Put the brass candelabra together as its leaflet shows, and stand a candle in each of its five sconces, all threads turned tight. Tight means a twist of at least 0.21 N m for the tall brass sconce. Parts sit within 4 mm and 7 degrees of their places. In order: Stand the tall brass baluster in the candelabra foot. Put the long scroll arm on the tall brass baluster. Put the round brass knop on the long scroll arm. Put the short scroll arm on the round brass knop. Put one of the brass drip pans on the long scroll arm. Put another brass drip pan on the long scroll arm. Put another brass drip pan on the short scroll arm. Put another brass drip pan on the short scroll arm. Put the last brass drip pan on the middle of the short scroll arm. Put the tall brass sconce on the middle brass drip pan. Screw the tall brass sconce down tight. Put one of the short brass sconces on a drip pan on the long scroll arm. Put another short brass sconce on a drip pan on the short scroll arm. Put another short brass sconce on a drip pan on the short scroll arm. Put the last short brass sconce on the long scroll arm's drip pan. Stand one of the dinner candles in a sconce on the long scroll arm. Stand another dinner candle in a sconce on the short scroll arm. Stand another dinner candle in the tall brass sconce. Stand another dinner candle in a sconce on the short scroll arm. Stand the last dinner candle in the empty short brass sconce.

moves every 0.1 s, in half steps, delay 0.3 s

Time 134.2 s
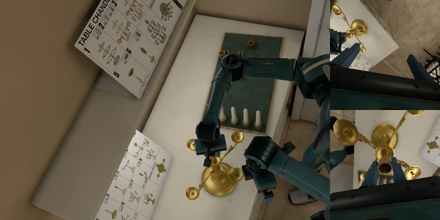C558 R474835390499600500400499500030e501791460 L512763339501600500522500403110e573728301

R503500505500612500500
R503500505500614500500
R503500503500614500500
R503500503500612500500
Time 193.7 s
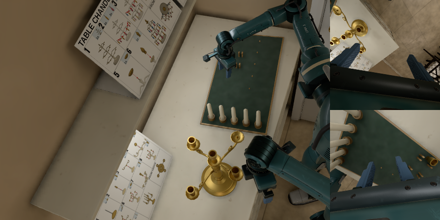C558 R492861505493600496449500586048e569793521 L512763339501600500522500403110e573728301

R496550610503494497500
R496550608503494497500
R497546598503492497500
R497542585503494497500
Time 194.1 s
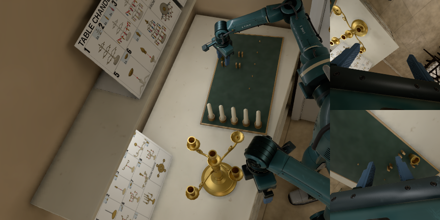C558 R492871530496600498444500583048e566793521 L512763339501600500522500403110e573728301

R495536567504496499500
R496528544
R497518524502498500500
hold
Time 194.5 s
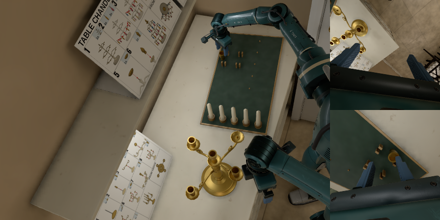C558 R491880549499600499441500581048e554796518 L512763339501600500522500403110e573728301

hold
hold
hold
R500520500
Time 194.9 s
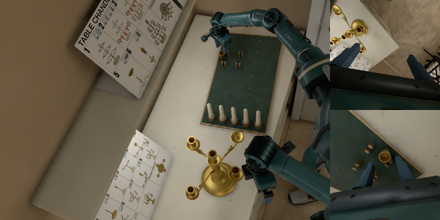C558 R491884555499600501440499580048e548799516 L512763339501600500522500403110e573728301

R498540500500500498500
R498544498
R498536498
R500526500
R500518500
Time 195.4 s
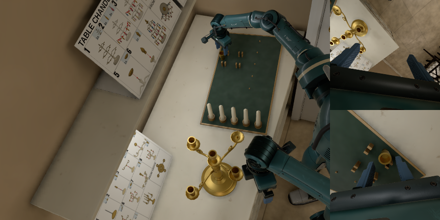C558 R491888555500600501440499580048e545801515 L512763339501600500522500403110e573728301

R500514502
R500512500
hold
hold
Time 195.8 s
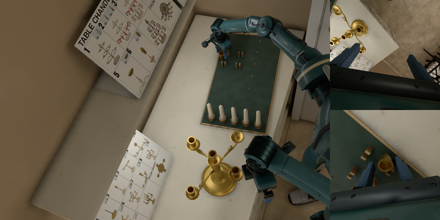C558 R491895555500600501440500580048e542804513 L512763339501600500522500403110e573728301

R500500500
R500500500500500500460
R500500500500500500460
R500500500500500500460
R500500500500500500461
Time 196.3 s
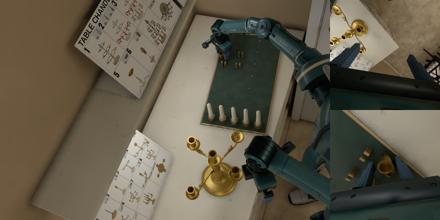C558 R491896555500600501440499580048e542805512 L512763339501600500522500403110e573728301

hold
hold
hold
hold
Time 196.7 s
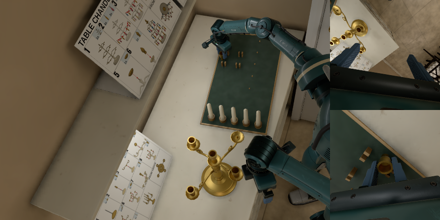C558 R491896555500600501440499580031e542805512 L512763339501600500522500403110e573728301

R500478498
R500452490
R502434466
R504426437498500500500
R504426417
R505434403
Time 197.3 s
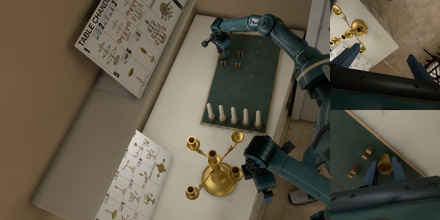C558 R491893555500600501440499580031e545801514 L511763339501600500522499403110e572728301

R504442392e553492512
R505448388e539500507 Le502498500
R505452386
R505456384
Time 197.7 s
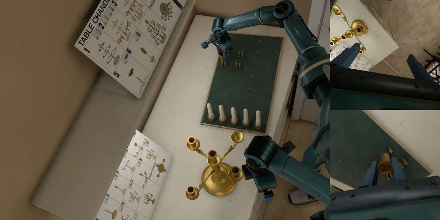C558 R492876537500600501440499580031e560794520 L512763339501600500522499403110e572728301

R508460383
R506460382
R506464382
R506466382
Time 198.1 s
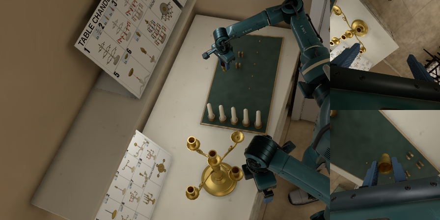C558 R493866516499600501440499580031e566793521 L512763339501600500522499403110e573728301

R506466380
R506468380500498500500
R506470380
R506472382
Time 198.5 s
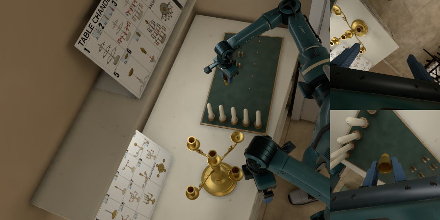C558 R494857490499600500440499580031e562793520 L512763339501600500522499403110e573728301

R506474380e416494465 Le500500502
R506474380e412488456
R506476382
R506482382
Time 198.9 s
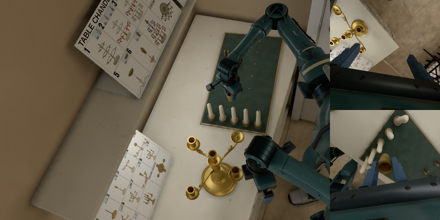C558 R496850460499600500439499580031e547793516 L512763339501600500522499403110e573728301

R505488395
R505494413
R504502437
R503508460
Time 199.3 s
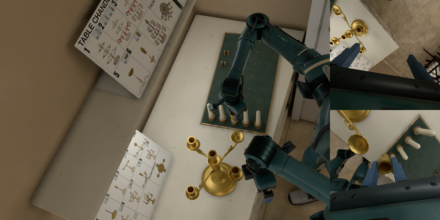C558 R498845437500600500439499579031e527791504 L512763339501600500522499403110e573728301

R500508480
hold
hold
hold
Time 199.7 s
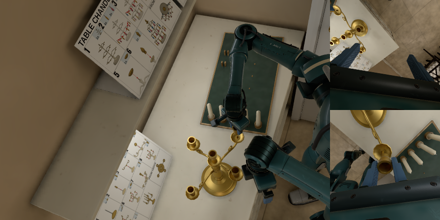C558 R499845419500600500439500580031e516791493 L512763339501600500522499403110e573728301

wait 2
R502502498
R502506498
R500510498
R500510498
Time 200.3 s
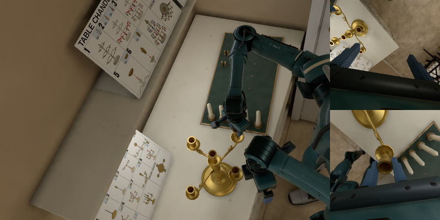C558 R499845419500600500439500580031e516791492 L512763339501600500522500403110e573728301

R500510500
R500510500
R500510500e500496500
R500510500
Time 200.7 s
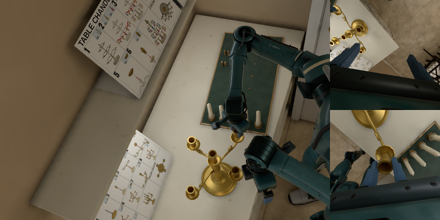C558 R499847418500600500439500580031e516792492 L512763339501600500522500403110e573728301

R500510500
R500510500
R500508500
R500508500
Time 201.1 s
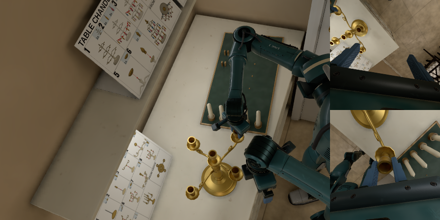C558 R499849418500600500439500580031e516792492 L512763339501600500522499403110e573728301

R500506500
hold
hold
R500500500498500500512
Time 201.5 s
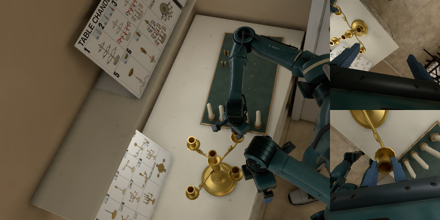C558 R499852418500600500439500580031e516793492 L512763339501600500522500403110e573728301

hold
R500500500500500500500
hold
R500498500
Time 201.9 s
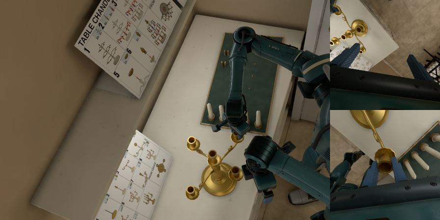C558 R499852418500600499439501580035e516793492 L512763339501600500522500403110e573728301

R500476500
R502452502500502500495
R503444521503510497500
R509450543506520493500
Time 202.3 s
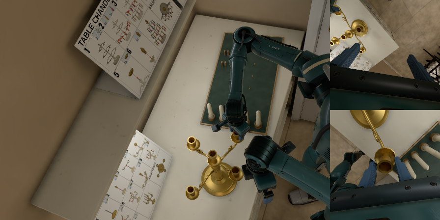C558 R499852418500600499439501579043e516793492 L512763339501600500522499403110e573728301

R516482573507536487500
R523520599508548481500
R525550608507552479500
R524566602507548479500
